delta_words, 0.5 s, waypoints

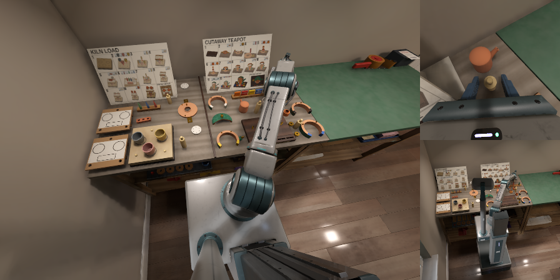R 455 610 875, 22 75 63, 94 1 -33, 50. Base. Camera 1493, 0 86 52, 100 0 0

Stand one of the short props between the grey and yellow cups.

R down 6 tipaway 0 close 34 B500500500
